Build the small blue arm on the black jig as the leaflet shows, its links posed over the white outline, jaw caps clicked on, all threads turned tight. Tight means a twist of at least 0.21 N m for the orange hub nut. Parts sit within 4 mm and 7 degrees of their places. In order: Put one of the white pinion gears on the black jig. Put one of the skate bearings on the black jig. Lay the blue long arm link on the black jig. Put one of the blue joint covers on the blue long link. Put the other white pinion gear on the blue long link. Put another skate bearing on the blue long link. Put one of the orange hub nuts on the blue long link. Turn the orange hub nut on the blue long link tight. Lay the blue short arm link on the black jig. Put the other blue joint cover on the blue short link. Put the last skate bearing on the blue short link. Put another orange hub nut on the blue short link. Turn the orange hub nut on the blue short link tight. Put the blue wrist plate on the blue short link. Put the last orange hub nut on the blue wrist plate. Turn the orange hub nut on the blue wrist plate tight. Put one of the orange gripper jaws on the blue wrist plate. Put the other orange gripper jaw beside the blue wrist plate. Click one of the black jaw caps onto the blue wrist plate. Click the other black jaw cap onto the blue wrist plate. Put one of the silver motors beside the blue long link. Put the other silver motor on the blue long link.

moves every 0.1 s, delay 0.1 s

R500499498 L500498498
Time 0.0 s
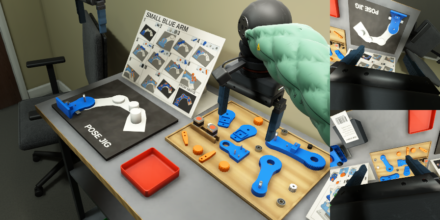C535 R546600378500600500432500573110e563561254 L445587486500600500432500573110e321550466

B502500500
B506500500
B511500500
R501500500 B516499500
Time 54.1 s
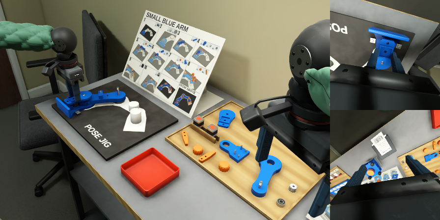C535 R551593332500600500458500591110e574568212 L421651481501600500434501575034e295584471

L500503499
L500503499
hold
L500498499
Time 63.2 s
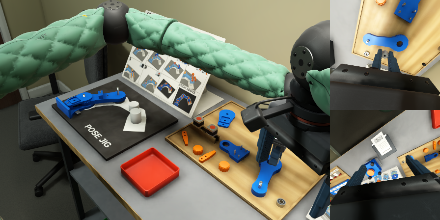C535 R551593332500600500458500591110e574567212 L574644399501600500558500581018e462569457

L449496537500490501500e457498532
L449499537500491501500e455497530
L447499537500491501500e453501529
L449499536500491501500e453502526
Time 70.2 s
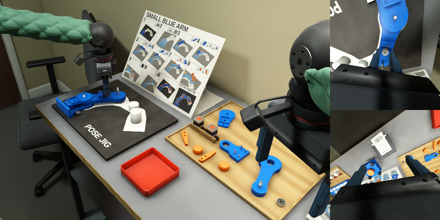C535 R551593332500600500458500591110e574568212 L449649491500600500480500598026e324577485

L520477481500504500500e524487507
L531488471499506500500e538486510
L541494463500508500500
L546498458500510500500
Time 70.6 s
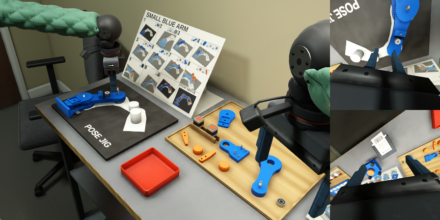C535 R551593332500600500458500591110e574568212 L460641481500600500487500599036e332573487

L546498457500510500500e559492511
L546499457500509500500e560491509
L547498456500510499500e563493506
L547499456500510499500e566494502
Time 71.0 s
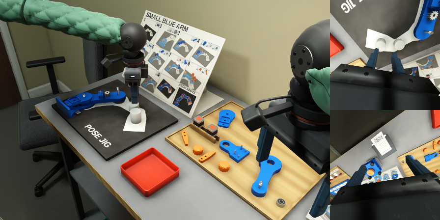C535 R551593332500600500458500591110e574568212 L481641463499600500502500600036e356568492

L547499456500510500500e567494499
L546498458499509500500e565497496
L546499458499509499500e564499493
L546499458500510499500e564500490
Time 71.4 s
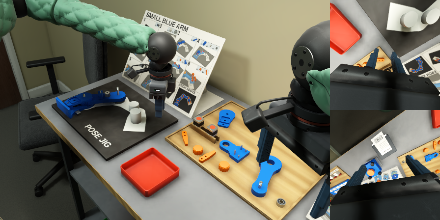C535 R552593332500600500458500591110e574568212 L502641444499600500517500599036e383565491

L546498457500510499500e566501486
L546498457500510499500e563503484
L546499457500510499500e562504481
L545499458500509499500e560504478
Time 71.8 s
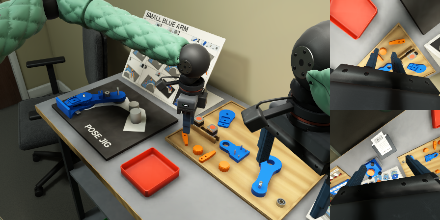C535 R552593332500600500458500591110e574568212 L523641425500600500532500595036e411564486

L546498458500510500500e561504474
L545498459500510500500e558506472
L546498457500510499500e557508469
L546498457500509499500e555508466
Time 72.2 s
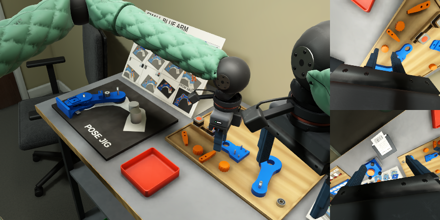C535 R552593332500600500458500591110e574568212 L544641406499600500545500589036e436564475

L545499458500509499500e552508464
L545499458500510499500e553510460
L543500461500509499500e547511461
L538505465500508499500e541513463
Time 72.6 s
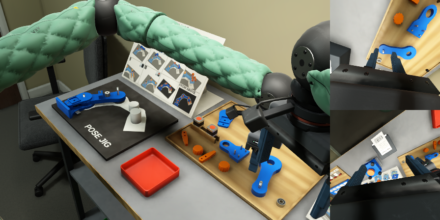C535 R552593332500600500458500591110e574568212 L564641387499600500558500582036e458566459

L532512471500507499500e534516467
L522520480500505499500
L513524488
L505523495500501499500
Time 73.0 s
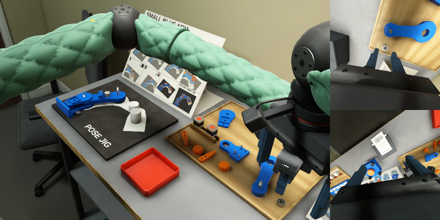C535 R552593332500600500458500591110e574568212 L577648376499600500565500576036e472571446

L501518499
L499511500
L498505499
hold
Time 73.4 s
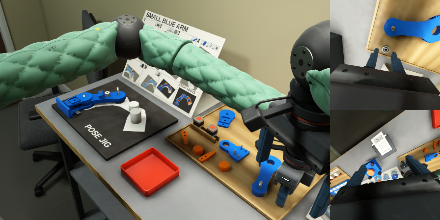C535 R551593332500600500458500591110e574568212 L578656375500600500565500576036e475577444

L499499500
hold
hold
hold
hold
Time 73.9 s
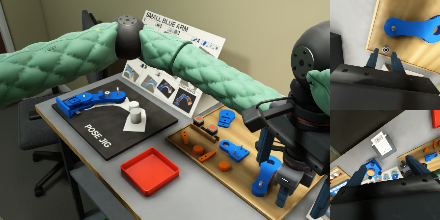C535 R551593332500600500458500591110e574568212 L579656375500600500565500576036e475577444

hold
L497498501
hold
hold
hold
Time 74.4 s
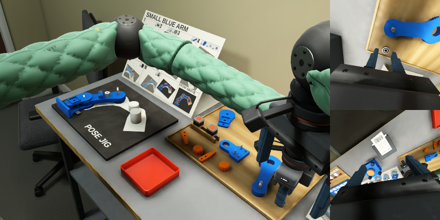C535 R551593332500600500458500591110e574568212 L578656375500600500565500576036e474577445

L499502501499500500500
L498506502e502508498
L498509502e504508496
L498510501500501500500
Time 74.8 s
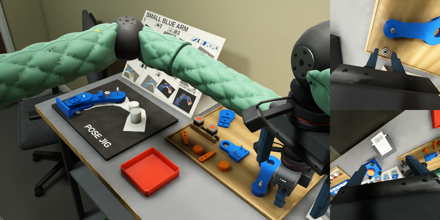C535 R551593332500600500458500591110e574568212 L578658376500600500565500576036e474578445

L498508501
L499505500
L499502500
hold
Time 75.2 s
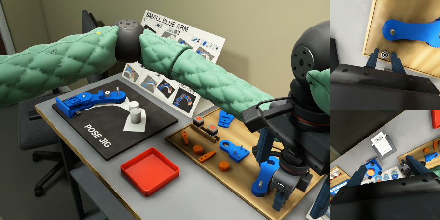C535 R551593332500600500458500591110e574567212 L578662376500600499566501575036e474580445

L498498500500500499464
hold
hold
hold
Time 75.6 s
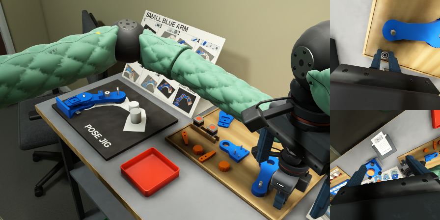C535 R551593332500600500458500591110e574567212 L578662376500600499566500575021e474580445

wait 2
L499495500
L498490501
L493479506
L486468512500499500500e491487509
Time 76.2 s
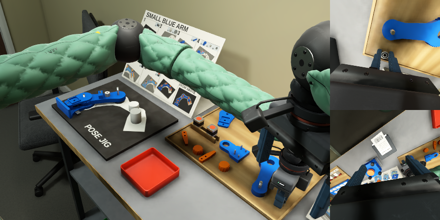C535 R552593332500600500458500591110e574567212 L578661376500600500566500575021e474579445

L476460523500498500500e480479519
L466460531e472480526
L460465538500498501500e463484532
L456474542500498501500e461490532
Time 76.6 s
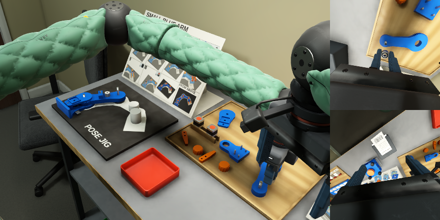C535 R551593332500600500458500591110e574567212 L571648384501600500565499576021e463569455

L455485543500498501500e458496532
L454493544500497501500e456499531
L453497545e452502531
L452498546500498500500e450503529
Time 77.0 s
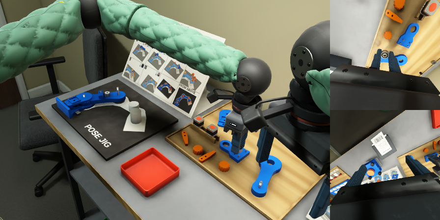C535 R551593332500600500458500591110e574568212 L550638404500600500562500579021e443565471

L454500544500498500500e452505525
L453500545500497501500e449503523
L453499544500497501500e449504520
L453498544500498501500e448507518
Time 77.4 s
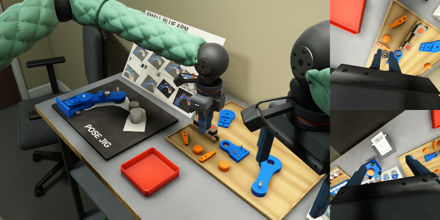C535 R551593332500600500458500591110e574568212 L529638424501600500559500581021e418564483

L453498545500498500500e447506515
L453499545500498500500e447505512
L454499544500498501500e449505509
L454499545500497501500e449508507
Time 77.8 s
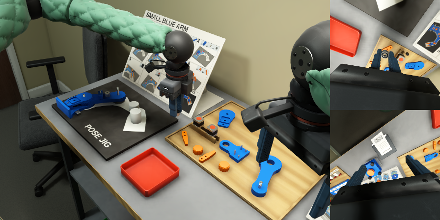C535 R551593332500600500458500591110e574568212 L509638444501600500556500583021e392566490

L454499544500497500500e447510505
L453499544501498500500e448508502
L454499544501498500500e451506499
L455499544500498500500e454507497
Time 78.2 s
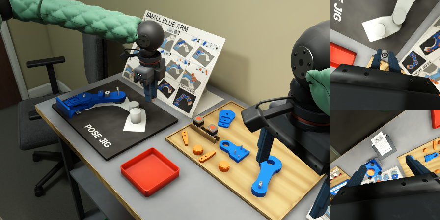C535 R551593332500600500458500591110e574568211 L489638464500600500553500585021e366568493

L455499544500497501500
L456499542
L461499536500498500500
L468499530e472504494
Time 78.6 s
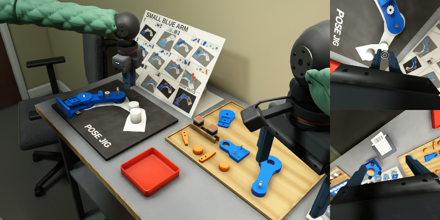C535 R551593332500600500458500591110e574568211 L470638483500600500550500586021e344572490

L478503521501499500500
L486506513
L493509506
L497510502
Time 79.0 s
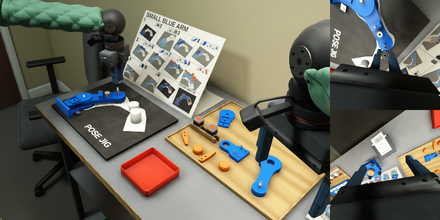C535 R551593332500600500458500591110e574568212 L459640493500600500549500587021e333574488

L499507499
L500502499
hold
L499499499
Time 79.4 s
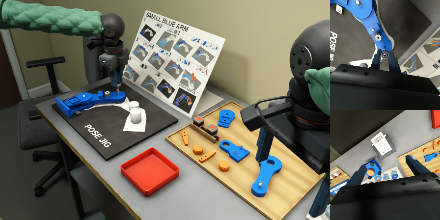C535 R551593332500600500458500591110e574568212 L459644494500600500549500587021e333575488

hold
hold
hold
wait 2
L501499498
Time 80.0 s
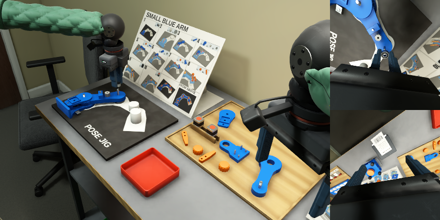C535 R551593332500600500458500591110e574568212 L459644494500600500549500587021e333576488

hold
hold
hold
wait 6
L498499500
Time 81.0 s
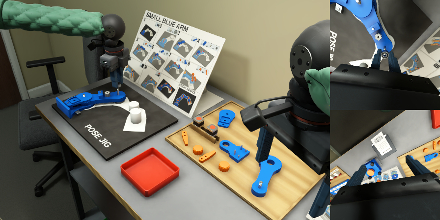C535 R551593332500600500458500591110e574568212 L459644493500600500549500587021e333576488

L497500500
L497501500
L498502499
L499503499
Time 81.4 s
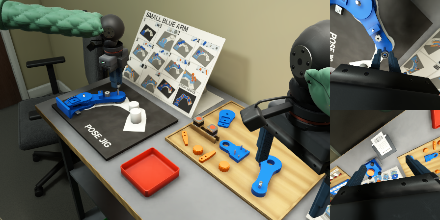C535 R551593332500600500458500591110e574568212 L458645494500600500549500587021e332576488

L499504499
L500504499
L500504499
L499504499
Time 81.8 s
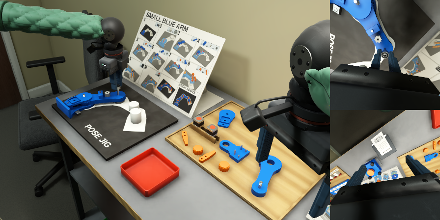C535 R551593332500600500458500591110e574568212 L459647494500600500549500587021e332577488

L499504499
L499504499
L499498499
hold
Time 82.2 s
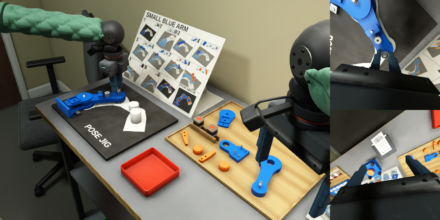C535 R551593332500600500458500591110e574568212 L458649494500600500549500587021e333578488

hold
L500499499
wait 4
L499499499
L500500499
hold
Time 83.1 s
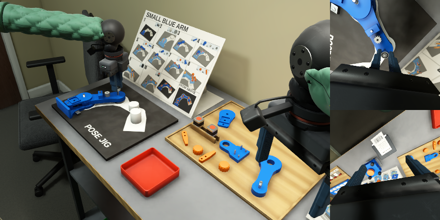C535 R551593332500600500458500591110e574568212 L458649494500600500549500587021e333577488

hold
hold
L499500499
L499501499
L499502500
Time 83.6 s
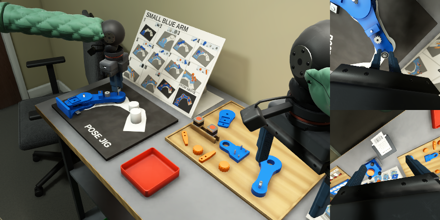C535 R551593332500600500458500591110e574568212 L459649494500600500549500587021e333578488

L499503500
L499504499
L499504499
L500504499
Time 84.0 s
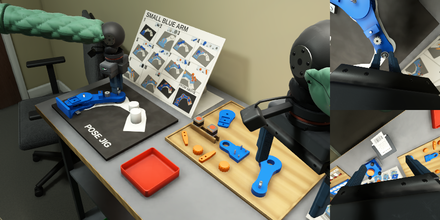C535 R551593332500600500458500591110e574568212 L458651494500600500549500587021e333578488

L500504499
L499504499
L499504500
L499502500
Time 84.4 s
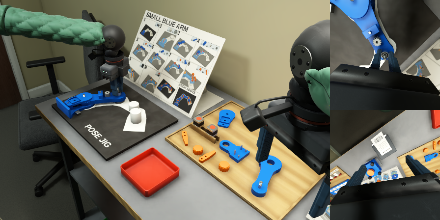C535 R551593332500600500458500591110e574568212 L458654494500600500549500587021e333579488

hold
hold
L500500499500500501510
L500500499500500501508
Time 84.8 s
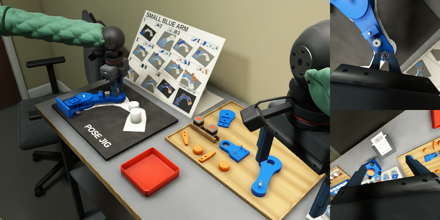C535 R551593332500600500458500591110e574568212 L458654494500600500549500587021e333579488

hold
hold
hold
hold
hold
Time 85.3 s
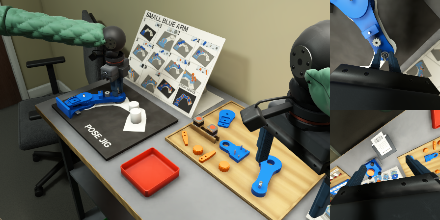C535 R551593332500600500458500591110e574568212 L459654494500600500549500587026e334579489

hold
L499495499
L499492499
L500485498500499499500
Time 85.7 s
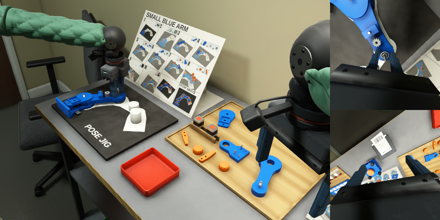C535 R551593332500600500458500591110e574568212 L459654494499600500549500587029e334579489

L501476497500497500500
L506473492500492500517e511488502
L515476484500484500500
L524483476500476500500
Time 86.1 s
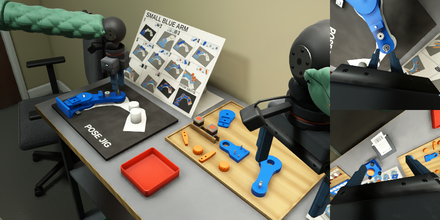C535 R551593332500600500458500591110e574568212 L461644491500600500540500592039e334576488

L532493468500469500500
L536498464500464500500e546492508
L537498461500461500500
L537498461500460500500
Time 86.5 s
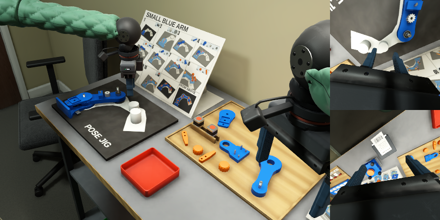C535 R551593332500600500458500591110e574568212 L475642477500600500492500600046e348572491

L536499462500461500500e549495504
L537498462500461499500e550493502
L537498462500461499500e553492499
L537499462499461500500e554494497
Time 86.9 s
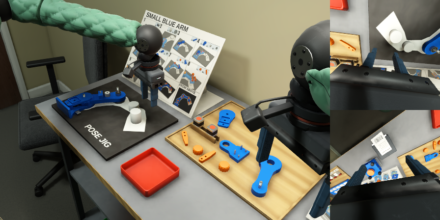C535 R551593332500600500458500591110e574568212 L492642460500600500436499577046e369569493

L537499463499461499500e553496495
L536498463500461499500
L537498462500460499500
L536499463500460500500e555496488
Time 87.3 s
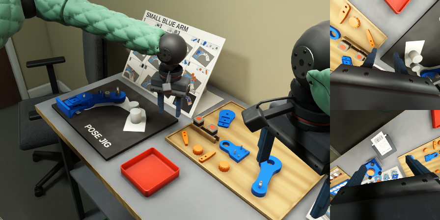C535 R552593332500600500458500591110e574568212 L507642446500600500407500535046e390565490

L535499464500462500500e551495487
L530501469500467499500e545500487
L525506473500472499500e539503488
L518513481500480499500e532508490
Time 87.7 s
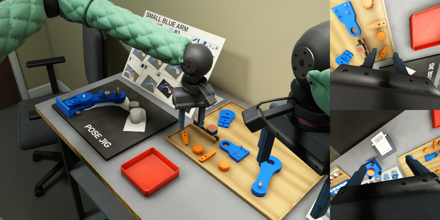C535 R552593332500600500458500591110e574568212 L524643429499600500403499475046e411563485

L511520487500487499500e524512493
L505522493500492499500
L501519498
L499512500
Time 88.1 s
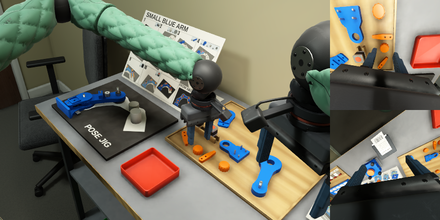C535 R551593332500600500458500591110e574568212 L529652424500600500409500458046e420565482

L499506499
L499501500500500500500
hold
L499499500
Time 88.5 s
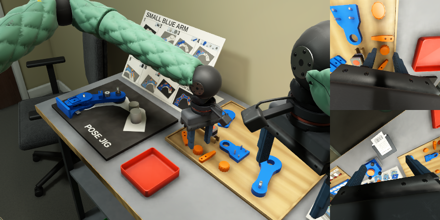C535 R551593332500600500458500591110e574568212 L529654424500600500409500458046e421568482

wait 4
L498498500
L497498501
hold
hold
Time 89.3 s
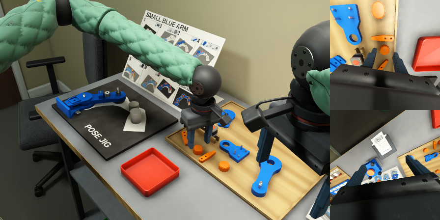C535 R551593332500600500458500591110e574568212 L529654424500600500409500458046e421568482

hold
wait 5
L499503500
L499507501
L499511501
